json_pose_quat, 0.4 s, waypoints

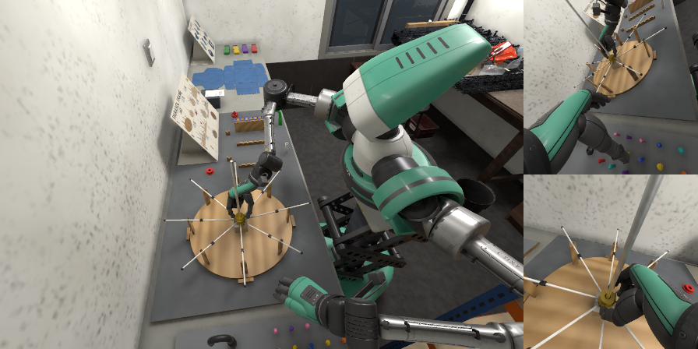R 516 17 99, 8 41 -91, 98 -20 -1, 23, tips 15 20 124, 15 73 126, 6 44 74, -10 40 66, -21 39 59. L 379 349 177, 0 1 -100, -57 82 0, 96, tips 15 12 123, 21 -106 124, 4 -106 125, -12 -107 122, -28 -104 102. Base. Camera 494 516 826, -8 -68 -73, -99 14 -2
{"right": {"position": [0.516, 0.017, 0.099], "rotation": [0.136, -0.757, -0.618, -0.162], "gripper": 0.023, "thumb": [0.015, 0.020, 0.124], "index": [0.015, 0.073, 0.126], "middle": [0.006, 0.044, 0.074], "ring": [-0.010, 0.040, 0.066], "little": [-0.021, 0.039, 0.059]}, "left": {"position": [0.379, 0.349, 0.177], "rotation": [0.001, -0.298, 0.954, 0.003], "gripper": 0.096, "thumb": [0.015, 0.012, 0.123], "index": [0.021, -0.106, 0.124], "middle": [0.004, -0.106, 0.125], "ring": [-0.012, -0.107, 0.122], "little": [-0.028, -0.104, 0.102]}, "base": [0.000, 0.000, 0.000]}

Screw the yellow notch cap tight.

{"right": {"position": [0.518, 0.015, 0.101], "rotation": [0.180, -0.530, -0.820, -0.116], "ring": [-0.010, 0.040, 0.065], "little": [-0.022, 0.040, 0.059]}, "left": {"rotation": [0.004, -0.304, 0.953, 0.002]}}
